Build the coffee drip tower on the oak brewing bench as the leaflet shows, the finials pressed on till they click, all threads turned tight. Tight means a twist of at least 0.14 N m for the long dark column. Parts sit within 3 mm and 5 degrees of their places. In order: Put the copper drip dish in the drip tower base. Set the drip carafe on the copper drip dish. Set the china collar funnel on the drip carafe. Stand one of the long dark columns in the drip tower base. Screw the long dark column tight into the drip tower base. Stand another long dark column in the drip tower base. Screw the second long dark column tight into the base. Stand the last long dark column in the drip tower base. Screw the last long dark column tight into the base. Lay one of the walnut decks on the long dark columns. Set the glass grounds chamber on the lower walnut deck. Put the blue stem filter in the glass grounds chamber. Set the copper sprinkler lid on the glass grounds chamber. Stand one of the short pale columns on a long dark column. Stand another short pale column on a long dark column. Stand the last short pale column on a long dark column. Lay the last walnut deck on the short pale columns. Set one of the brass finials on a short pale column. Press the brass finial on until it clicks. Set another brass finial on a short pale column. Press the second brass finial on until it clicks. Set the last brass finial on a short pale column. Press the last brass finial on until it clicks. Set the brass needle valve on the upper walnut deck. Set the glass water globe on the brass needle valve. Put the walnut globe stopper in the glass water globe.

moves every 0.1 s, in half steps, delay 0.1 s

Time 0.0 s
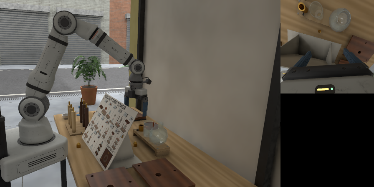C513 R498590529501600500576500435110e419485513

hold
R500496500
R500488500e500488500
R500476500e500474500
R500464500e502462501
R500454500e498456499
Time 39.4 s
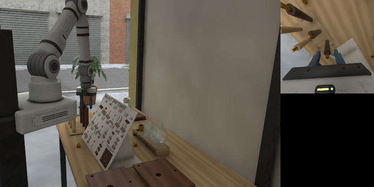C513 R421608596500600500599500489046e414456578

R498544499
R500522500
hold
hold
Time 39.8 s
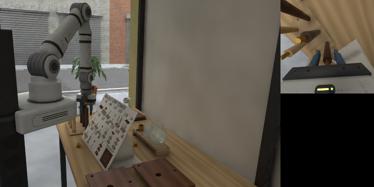C513 R421616596500600500599500489046e417465586

R500500500500498500472
hold
R500500500500500500500
hold
hold
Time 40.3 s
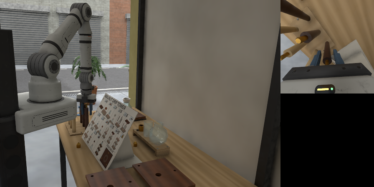C513 R421616596500600500599500490036e417465586

hold
hold
hold
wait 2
R500480500
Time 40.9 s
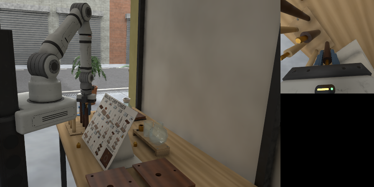C513 R421616596500600500599500490023e417465586

R501460503500498500500
R509434515500488500500
R523424535500476500500
R539440562500452500500
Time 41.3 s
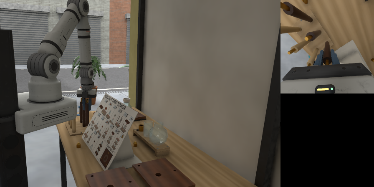C513 R422607598500600500600500495023e415459580

R549472580500434500490
R551510581500434500500
R542536569500446500500
R530542547502462501500
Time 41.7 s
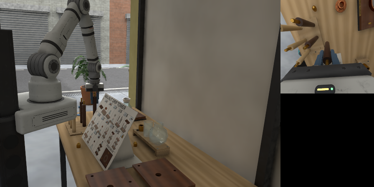C513 R432604614500600500592500540023e418460581

R519532530502478501500
R509516512
R502504504501498498500
hold
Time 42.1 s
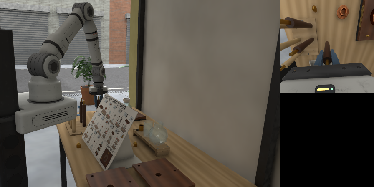C513 R435609618500600500587500549023e420464584

hold
hold
B507500500
B517500500
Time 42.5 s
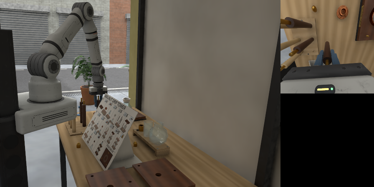C513 R435608619500600501587499549023e421464585

B525500500
B528500500
B524500500
B514500500
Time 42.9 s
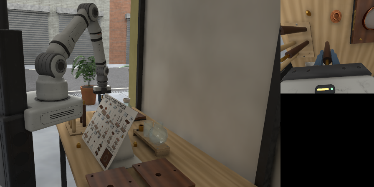C513 R441609627500600501587500549023e425464591

hold
R498498496
hold
hold
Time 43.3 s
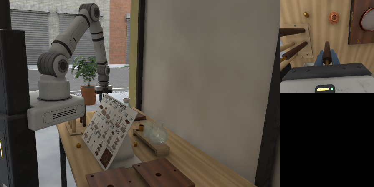C513 R442609628500600501587500549023e428464594

hold
hold
R508488510500494500500
R521476523500484500500
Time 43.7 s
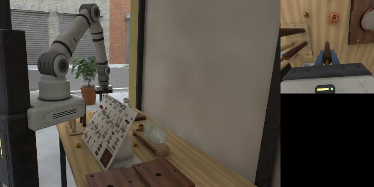C513 R443608629500600501587500550023e428464594

R538460538500472500500
R549448549500460500500
R557438559500448500500
R560434563501440498500
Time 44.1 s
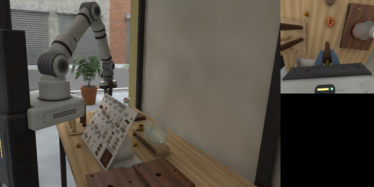C513 R450600636500600500574500568023e429463592

R561432564501436498500
R561432564500434500500
R561434564500430500500
R562436567500428500500
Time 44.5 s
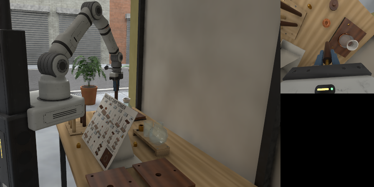C513 R463586650500600500536500593023e431462590

R565446569500422500500
R571460572500418500500
R573480576501418498500
R575494580501420498500
